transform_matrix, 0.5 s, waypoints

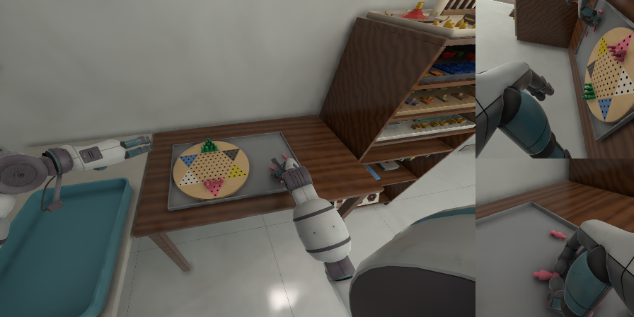R 599 -451 8, 51 18 -84, 33 -94 0, 0, tips 25 45 132, 27 72 134, 8 55 79. L 730 112 266, 72 -24 -66, 12 97 -22, 119, tips 21 14 152, 30 -130 154, 6 -130 154. Base. Camera 187 -35 685, 62 -30 -72, -44 -90 0
right matrix: 0.790 0.334 0.514 0.599 0.279 -0.943 0.183 -0.451 0.546 -0.002 -0.838 0.008; gripper: 0.000; thumb: 0.025 0.045 0.132; index: 0.027 0.072 0.134; middle: 0.008 0.055 0.079
left matrix: -0.688 0.121 0.716 0.730 -0.076 0.969 -0.236 0.112 -0.722 -0.216 -0.657 0.266; gripper: 0.119; thumb: 0.021 0.014 0.152; index: 0.030 -0.130 0.154; middle: 0.006 -0.130 0.154
base: 0.000 0.000 0.000

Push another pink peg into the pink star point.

right matrix: 0.659 0.603 0.449 0.603 0.532 -0.796 0.288 -0.428 0.531 0.050 -0.846 0.110; thumb: 0.026 0.049 0.130; index: 0.028 0.067 0.133; middle: 0.008 0.056 0.078
left matrix: -0.687 0.121 0.716 0.730 -0.076 0.969 -0.236 0.112 -0.722 -0.216 -0.657 0.266; thumb: 0.021 0.013 0.152
